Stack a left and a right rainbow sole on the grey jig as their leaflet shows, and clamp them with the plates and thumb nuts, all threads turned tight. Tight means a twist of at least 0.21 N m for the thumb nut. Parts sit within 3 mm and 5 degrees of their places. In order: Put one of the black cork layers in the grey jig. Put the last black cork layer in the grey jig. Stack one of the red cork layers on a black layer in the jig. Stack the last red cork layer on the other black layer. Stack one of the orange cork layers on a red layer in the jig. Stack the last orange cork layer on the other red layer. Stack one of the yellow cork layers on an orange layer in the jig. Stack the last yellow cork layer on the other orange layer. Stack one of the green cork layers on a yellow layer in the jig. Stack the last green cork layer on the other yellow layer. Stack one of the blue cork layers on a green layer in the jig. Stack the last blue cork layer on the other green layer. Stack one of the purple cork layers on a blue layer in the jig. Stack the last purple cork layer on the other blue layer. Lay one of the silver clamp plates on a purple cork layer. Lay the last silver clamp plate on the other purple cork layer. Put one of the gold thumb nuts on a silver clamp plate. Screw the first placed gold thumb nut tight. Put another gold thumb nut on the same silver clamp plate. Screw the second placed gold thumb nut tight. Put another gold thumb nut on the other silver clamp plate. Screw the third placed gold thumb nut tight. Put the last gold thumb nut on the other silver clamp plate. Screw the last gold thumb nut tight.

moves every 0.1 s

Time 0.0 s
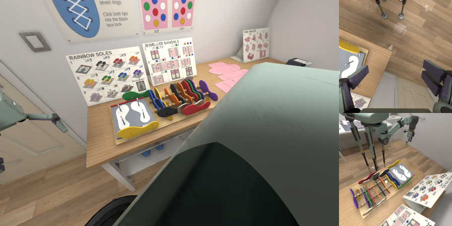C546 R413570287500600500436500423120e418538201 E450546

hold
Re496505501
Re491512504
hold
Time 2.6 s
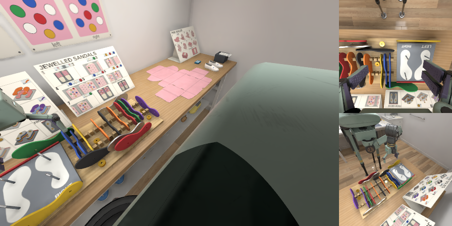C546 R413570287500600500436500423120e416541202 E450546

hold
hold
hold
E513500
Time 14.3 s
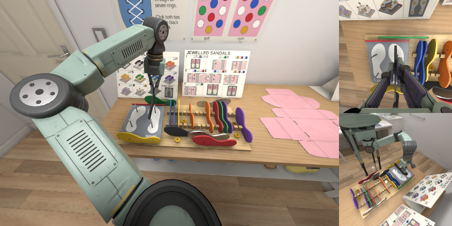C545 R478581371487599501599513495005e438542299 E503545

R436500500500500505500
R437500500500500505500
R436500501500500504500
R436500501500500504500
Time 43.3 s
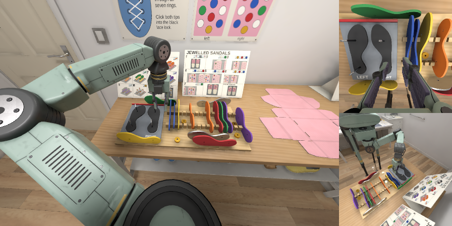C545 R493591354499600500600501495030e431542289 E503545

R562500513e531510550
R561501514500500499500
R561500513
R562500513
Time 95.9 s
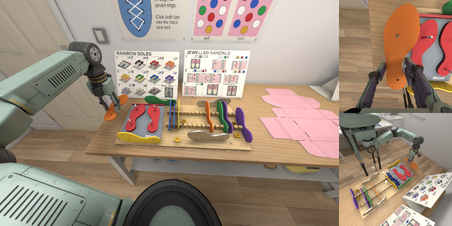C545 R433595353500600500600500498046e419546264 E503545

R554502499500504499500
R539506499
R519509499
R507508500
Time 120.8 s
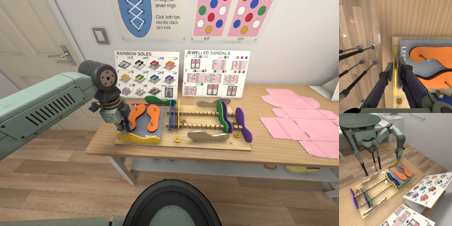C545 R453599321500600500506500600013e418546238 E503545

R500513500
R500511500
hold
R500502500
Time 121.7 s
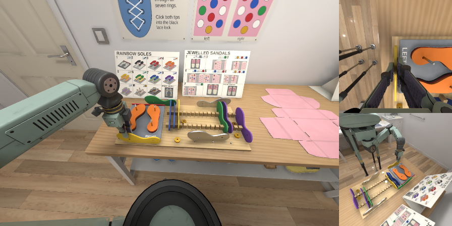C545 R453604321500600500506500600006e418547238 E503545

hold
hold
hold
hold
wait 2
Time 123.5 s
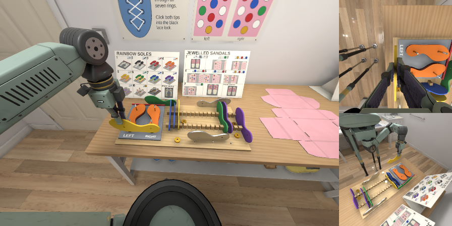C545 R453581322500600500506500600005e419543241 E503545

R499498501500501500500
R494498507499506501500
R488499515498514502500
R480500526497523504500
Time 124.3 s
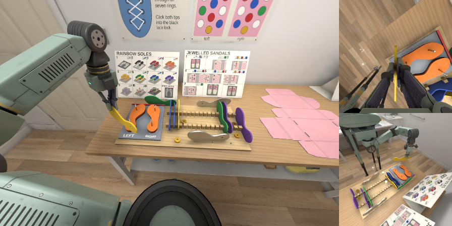C545 R437581342490599494564511576005e419545260 E503545

R469500540497537506500e509494530
R469500540497537506500e507502530
R468500540497537506500
R468501541497537506500
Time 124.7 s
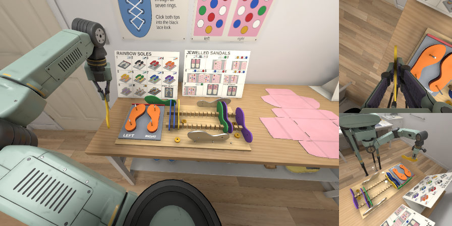C545 R424581359481598496593519532005e422545274 E503545

R470505539497535506500
R476521532497529505500
R483538522498520504500
R491548511500510503500
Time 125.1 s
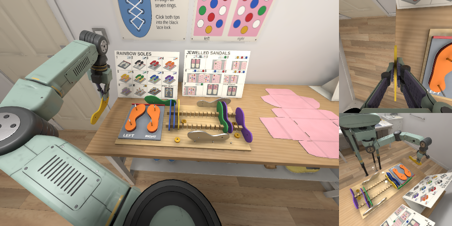C545 R415592371474597500597525496005e424550282 E503545

R497548504
R500541500501501500500
R500527499500501499530
R500513499
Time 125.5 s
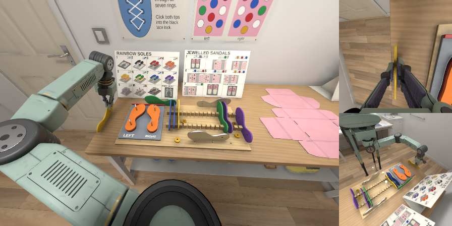C545 R415607371474597501596526494010e421558281 E503545

R500504500
hold
hold
hold
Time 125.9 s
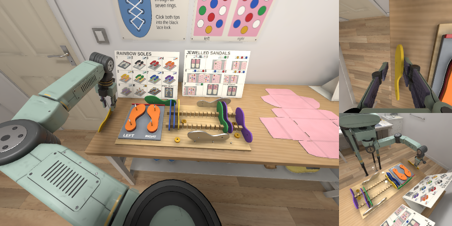C545 R415607371474597501596526494036e421559281 E503545

R501501500500500500528
R505507500500500495500
R509515500500499490500
R513521499499499487500
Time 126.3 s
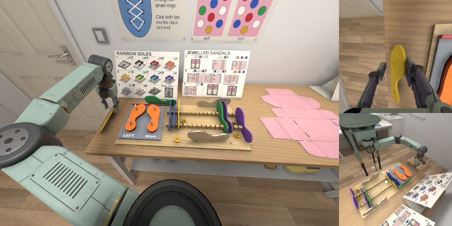C545 R418611371483599501598517495050e420561281 E503545

R514523497499500485500
R509518489500498487500
R499510479500496491500
R491503468500494496500
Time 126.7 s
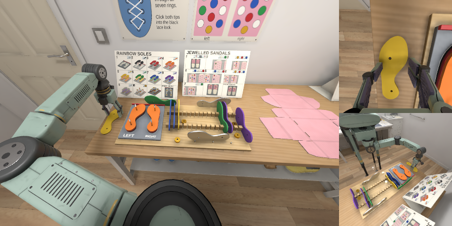C545 R420618365499600500600501499064e417568277 E503545

R486499464500493498500
R487497468500494499500
R491498478499496500500
R496499489499498500500
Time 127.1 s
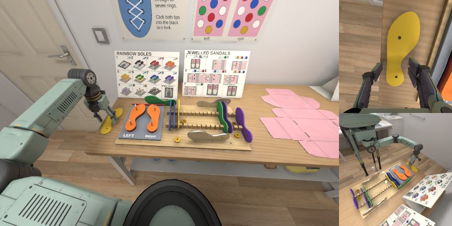C545 R415617353500600500600500506064e413568264 E503545

hold
hold
R499500500
hold
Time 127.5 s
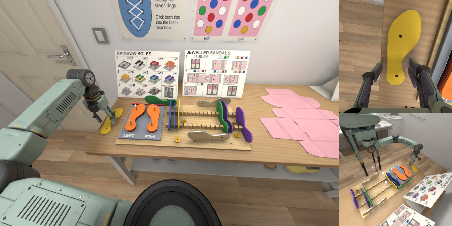C545 R415617352500600500600500507064e413568263 E503545

hold
hold
R501504500500504500500
R501509500500507500500
R500510500500506500500
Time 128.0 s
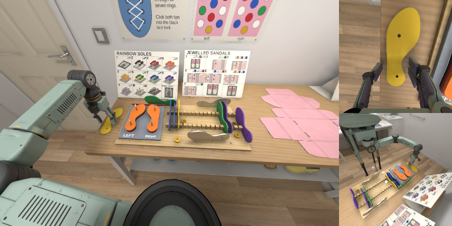C545 R415619352500600500600500502064e413569263 E503545

R500509500
hold
R500502500
hold
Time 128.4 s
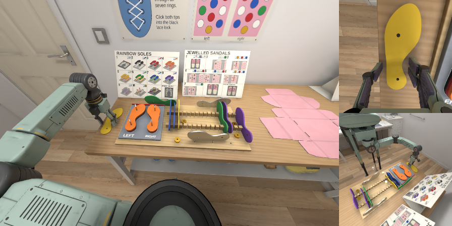C545 R415621352500600500600500499064e413570263 E503545

R500500500500500500460
R500500500500500500460
R500500500500500500460
R500500500500500500460
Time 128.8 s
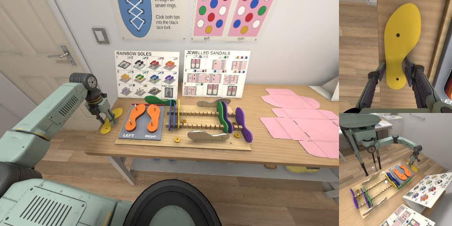C545 R415621352500600500600500499047e413570263 E503545

R500500500500500500460
R500500500500500500490
R500500500500500500490
R500500500500500500490
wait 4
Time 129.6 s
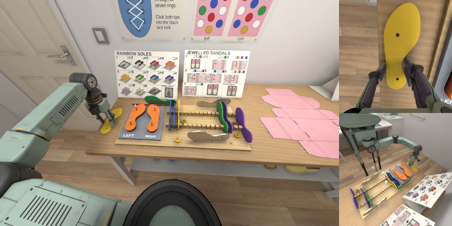C545 R415621352500600500600500499046e413570263 E503545

R500490500e500500500
R500478500e501494501
R500462500e504478503
R503450500e507462502
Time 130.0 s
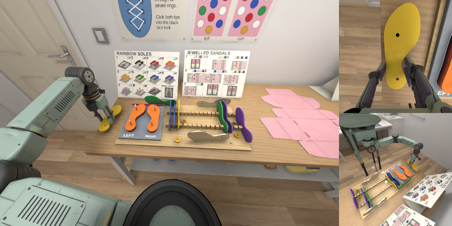C545 R415612352500600500600500499046e414566263 E503545

R516450500e509460503
R531457500500501500500
R547478500500502500500
R558492501500503500500
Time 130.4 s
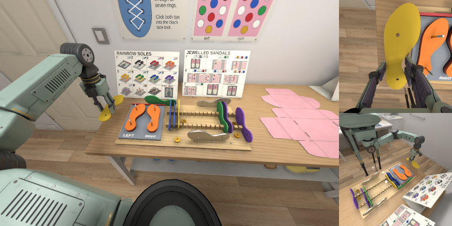C545 R427595352500600500600500498046e417553265 E503545

R560500500
R555501500499502499500
R538506500
R520510500500501499500
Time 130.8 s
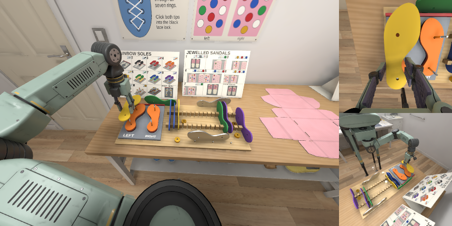C545 R449595352499600500600501495046e419551269 E503545

R508508500
hold
hold
hold
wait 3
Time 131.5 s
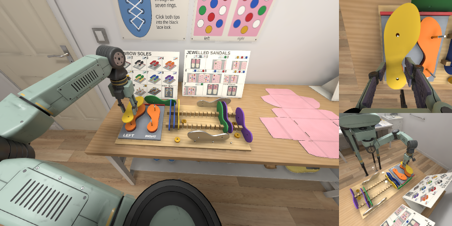C545 R451597352500600500600500495046e419552270 E503545

R500504499
R500508498500501500500
R500511498
R500512499
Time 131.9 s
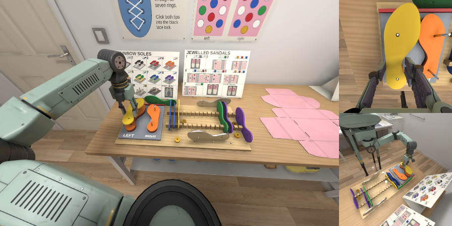C545 R451601352500600500600500494046e418553269 E503545

R500512500
R500511500
R500506500
R500502500501500500500
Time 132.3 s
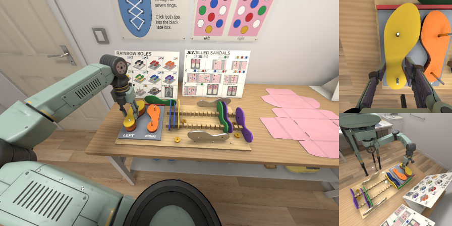C545 R451605352500600500600500494046e417555269 E503545

hold
hold
R500506500
R500512500
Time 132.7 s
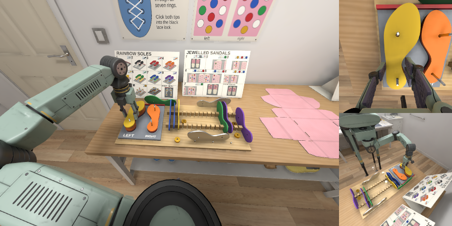C545 R451606352500600501600500494046e417556268 E503545

R500514500
R499512500
R500507500
hold
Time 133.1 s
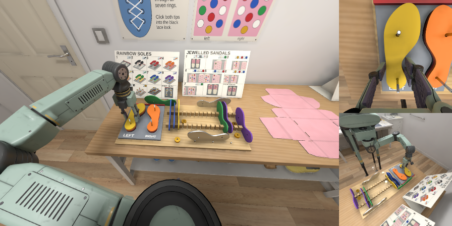C545 R451610352500600500600500494046e417558269 E503545

hold
R500501500500500500510
hold
hold
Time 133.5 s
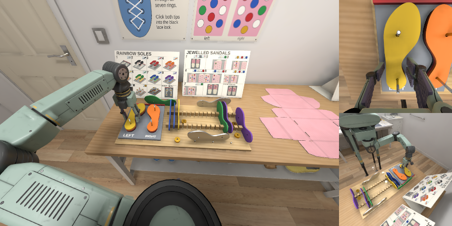C545 R451610352500600500600500494056e417558269 E503545

hold
R500500500
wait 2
R500490500
R501478500
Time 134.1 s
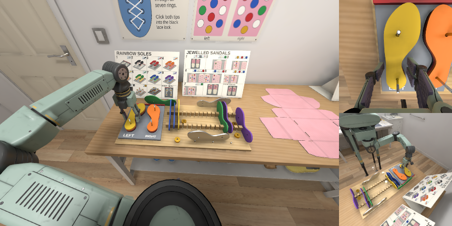C545 R451609352500600500600500494056e417558268 E503545

R503461501
R508453503500500500460
R526464509500500500460
R546482516500500500460
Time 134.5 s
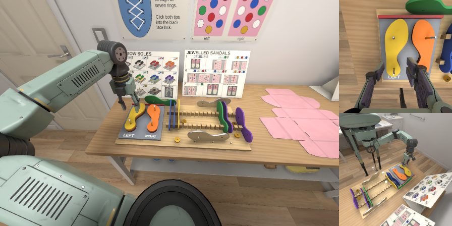C545 R456593354500600501600500494052e420549272 E503545

R557494520500500500460
R560498521
R560500520500499500500
R560500520
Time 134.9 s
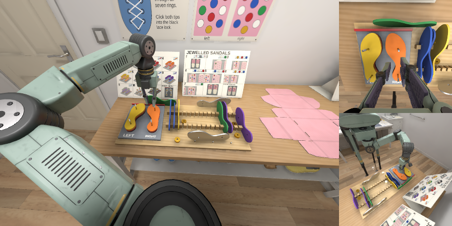C545 R480591362499600500600501494019e430544289 E503545

R561500521
R559501520
R556503519
R548506517
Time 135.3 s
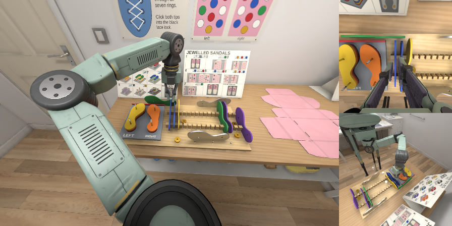C545 R502591369499600500600501495012e444542306 E503545

R531510511
R515514505
R503511501
hold
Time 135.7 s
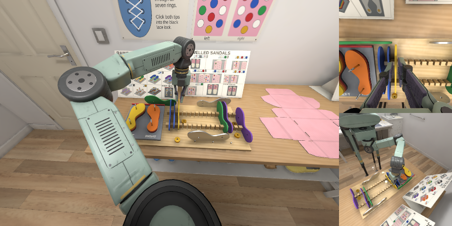C545 R514596373499600500600501495012e449543311 E503545

hold
R500500500
hold
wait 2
R500504500
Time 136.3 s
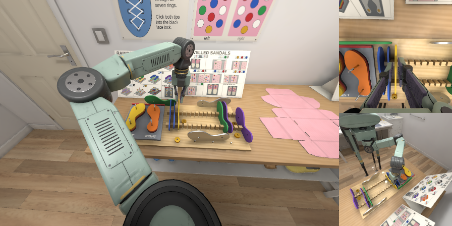C545 R514596373500600501600500495012e449544311 E503545

R501508500499500500500e498508503
R501512500
R500513500
R500513500
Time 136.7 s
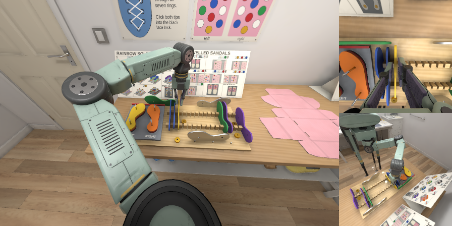C545 R514602373500600499600500495012e448547312 E503545

R500511500
hold
R500502500
hold
R500500500500500500488
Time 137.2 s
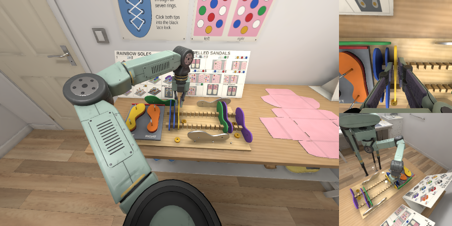C545 R514604373500600500600500495012e448548313 E503545

hold
hold
hold
hold
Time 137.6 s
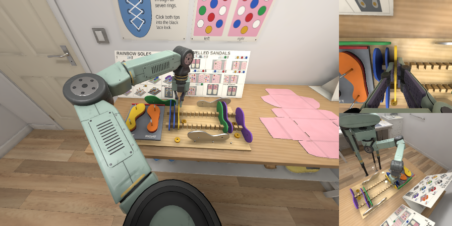C545 R514604373500600500600500495006e448548313 E503545

hold
hold
hold
R500492500
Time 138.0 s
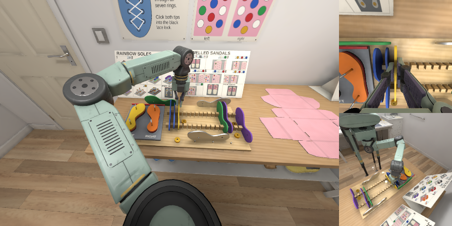C545 R514604373500600500600500495005e448548312 E503545

R500483500
R500473500
R500468500
R500465500
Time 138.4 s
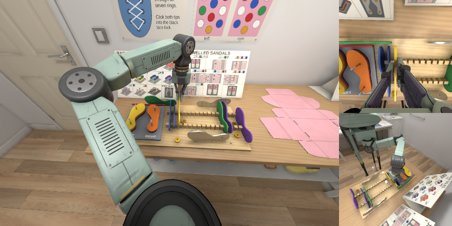C545 R514592373500600500600500495005e449544311 E503545

R500466500
R500473500
R500482500
R500491500
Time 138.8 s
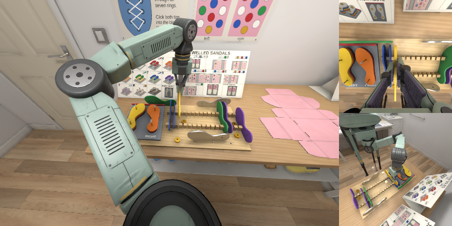C545 R514581373500600500600500495005e452539310 E503545

hold
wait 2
R500499501
R498498500
R489498500500500499500
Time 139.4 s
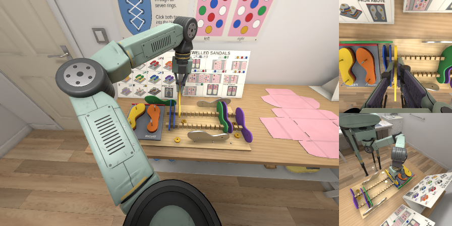C545 R514581373500600500600500495005e452538310 E503545

R477499499500500498500
R460500499500500496500
R446500498500500495500
R438500498499500495500
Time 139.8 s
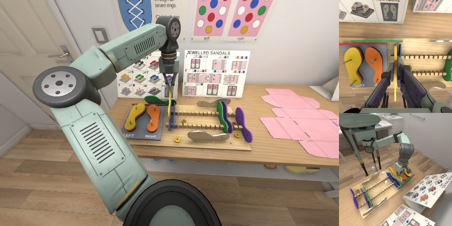C545 R498581373505600500600495495005e442541303 E503545

R435500498499500495500
R436500498499500495500
R436500498500500496500
R435500498500500496500
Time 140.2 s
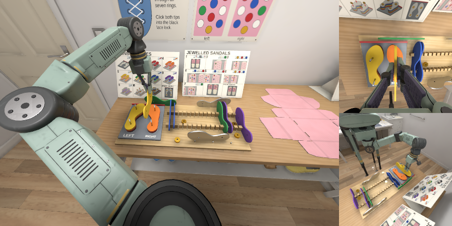C545 R471581372513599499599487495005e431547292 E503545

R436500498499500495500
R435500499499500495500
R436500499500500496500
R437501498500500496500
